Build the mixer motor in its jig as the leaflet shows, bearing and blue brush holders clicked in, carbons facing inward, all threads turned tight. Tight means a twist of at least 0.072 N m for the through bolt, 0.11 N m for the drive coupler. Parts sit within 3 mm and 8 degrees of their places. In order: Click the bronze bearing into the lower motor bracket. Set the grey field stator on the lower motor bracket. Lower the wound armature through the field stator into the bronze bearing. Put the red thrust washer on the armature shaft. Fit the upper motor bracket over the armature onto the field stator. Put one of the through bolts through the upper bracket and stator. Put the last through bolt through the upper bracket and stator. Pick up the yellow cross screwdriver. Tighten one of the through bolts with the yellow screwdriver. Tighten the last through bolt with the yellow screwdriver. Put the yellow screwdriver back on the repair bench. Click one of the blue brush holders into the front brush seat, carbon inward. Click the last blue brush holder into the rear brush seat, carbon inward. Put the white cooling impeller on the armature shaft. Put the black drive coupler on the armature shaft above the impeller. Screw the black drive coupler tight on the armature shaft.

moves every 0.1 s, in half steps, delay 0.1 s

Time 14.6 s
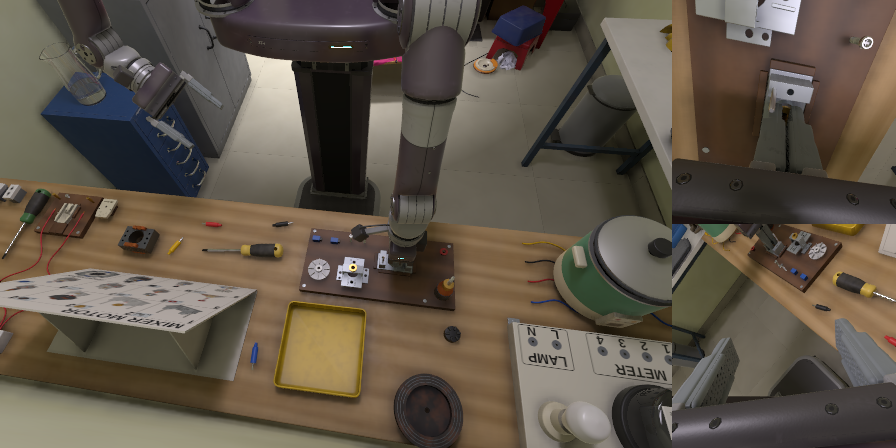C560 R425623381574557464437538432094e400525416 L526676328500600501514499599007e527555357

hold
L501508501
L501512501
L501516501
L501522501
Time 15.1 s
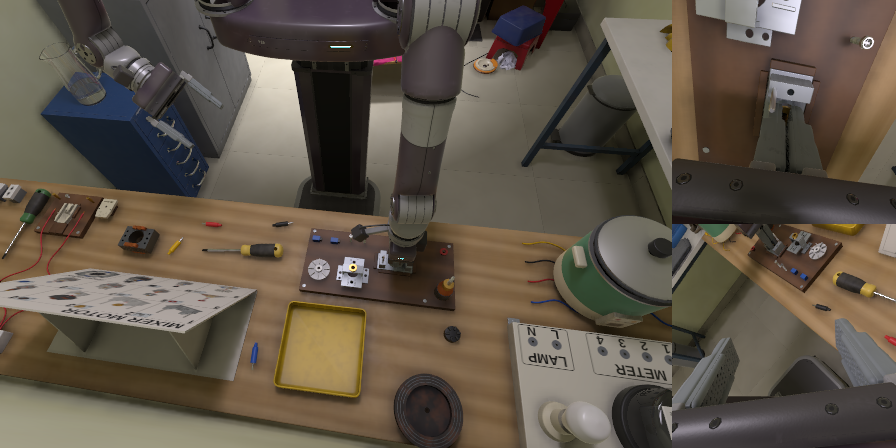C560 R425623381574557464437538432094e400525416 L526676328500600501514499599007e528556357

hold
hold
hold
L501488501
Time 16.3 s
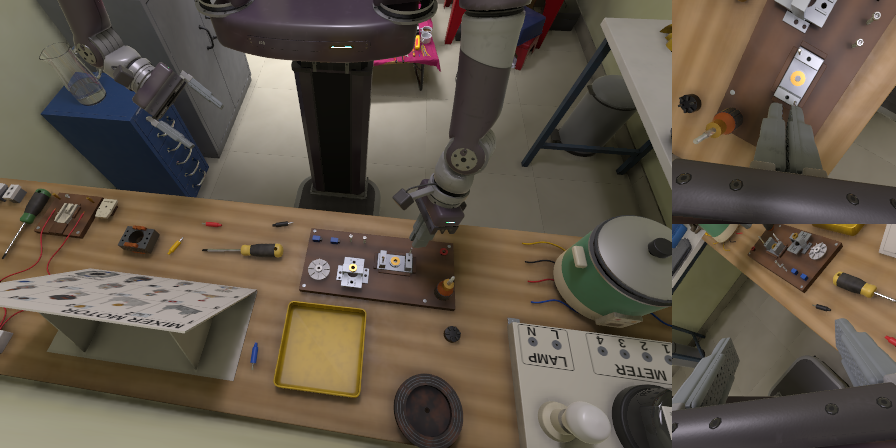C560 R425623381574557464437538432094e400525416 L536654328479595478476517596007e541537370

L576474510473432512500
L570474513474438525500e526512575
L566476511475444538500e543508545
L568476507475448543500e552508525
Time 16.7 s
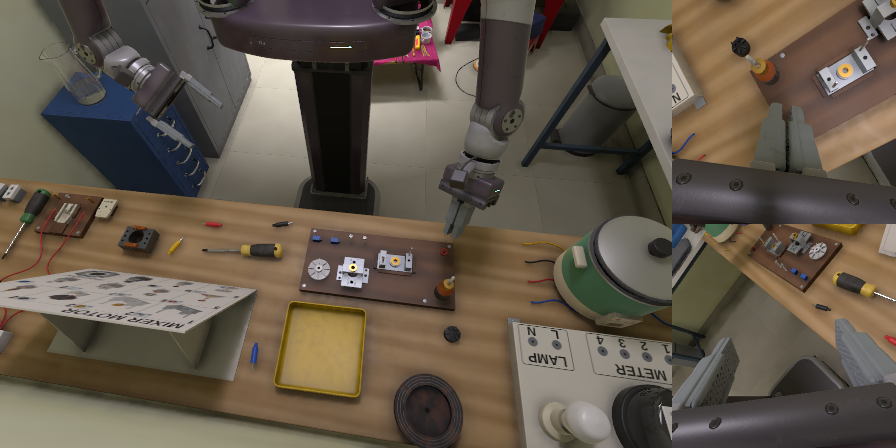C560 R425623381574557464437538432094e400525416 L554647330482583448426524563007e550539391

Re500500500 L564476505474454545500e561506511
L554480507478462541500e555510508
L542484506484472532500e541514511
L527486505490482524500e527512508
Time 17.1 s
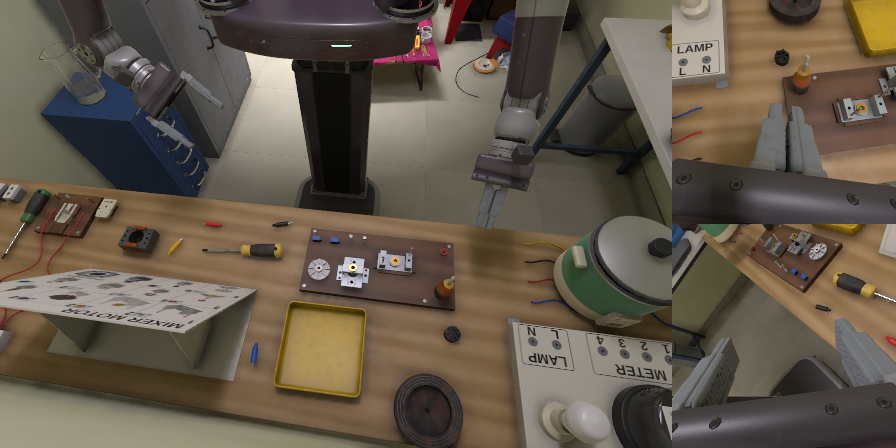C560 R425623381574557464437538432094e400525416 L566643330477567429407506536007e561541394

L515490505493490515500e517508506
L506496503496494507500e508506503
hold
hold
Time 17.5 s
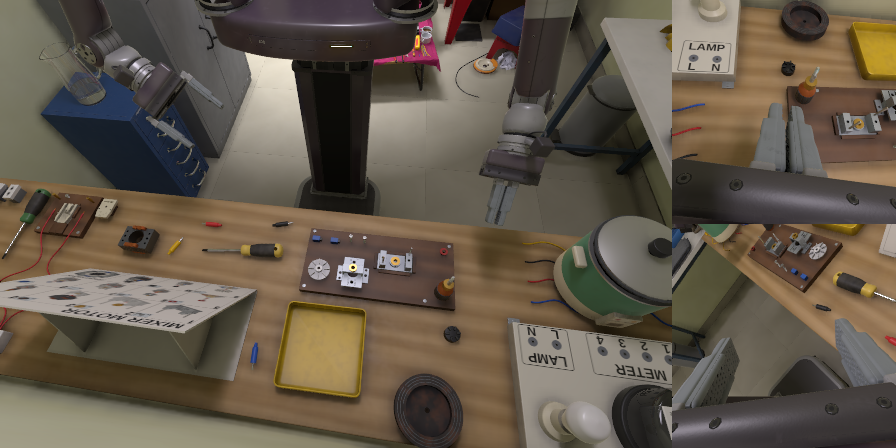C560 R425623381574557464437538432094e400525416 L568641331476563426405500530007e563542394

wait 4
L499498501
hold
hold
hold
B502504500
B509514500
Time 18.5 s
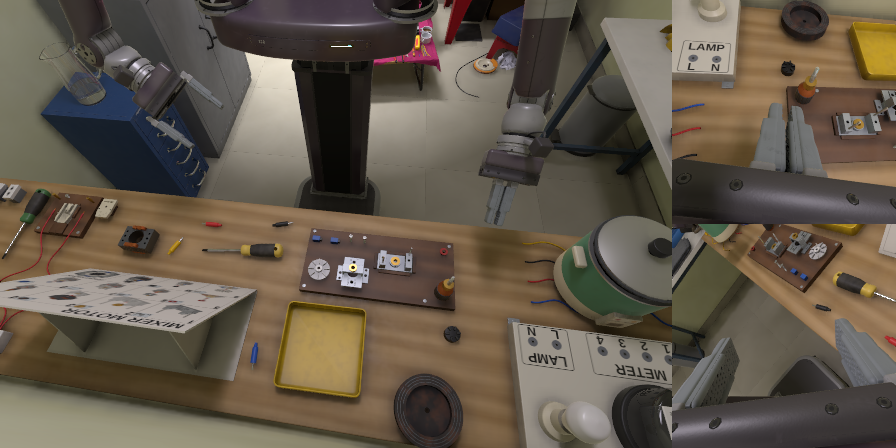C560 R425623381574557464437538432094e400525415 L568641331477563426405500530007e564542394

B518526500
L509506494501500501500 B524535500
B525537500
B521532500
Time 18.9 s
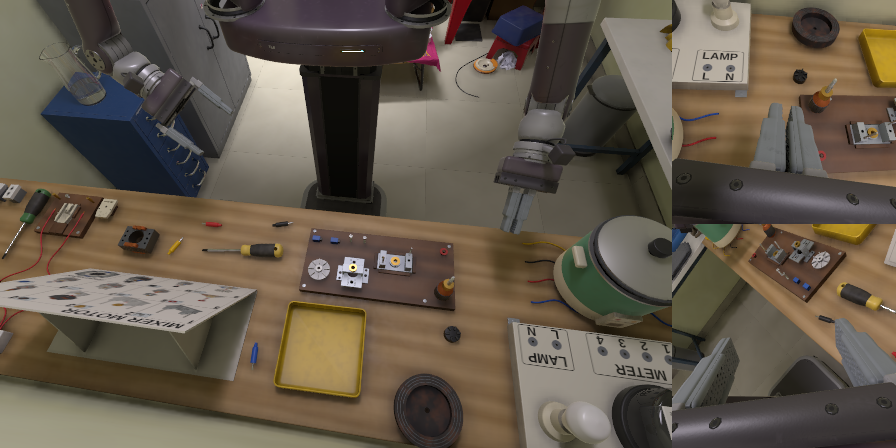C560 R436623372574557463437538432094e413525404 L579641321477563426405500530007e576542383

B512519500
hold
hold
hold
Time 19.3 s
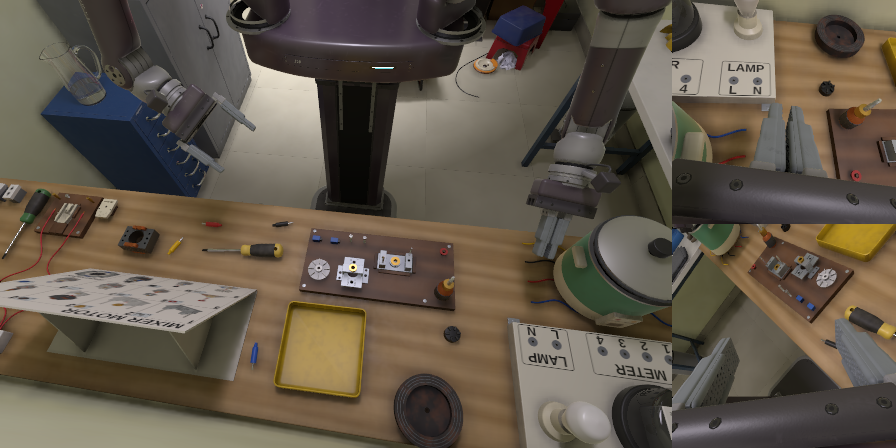C560 R443623366574557464437538432094e417525401 L586642315476563426405500530007e580541380

hold
hold
hold
hold
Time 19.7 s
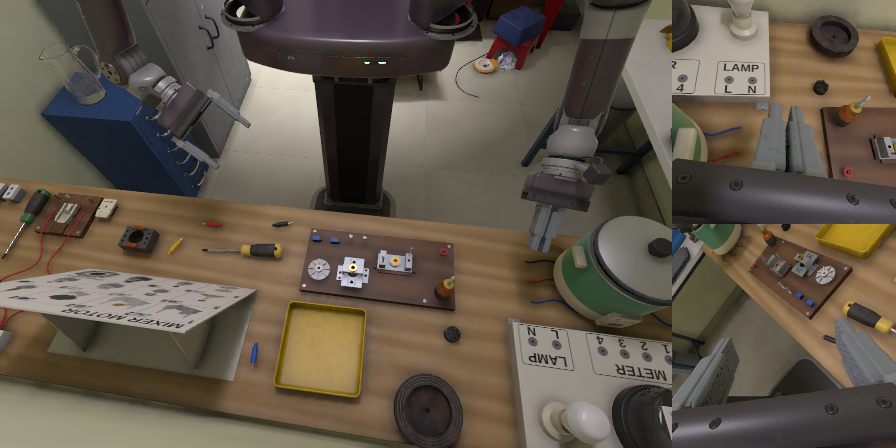C560 R442623366574557464437538432094e417525401 L585641316476563426405500530007e580542379

hold
hold
hold
R493506498513508504486
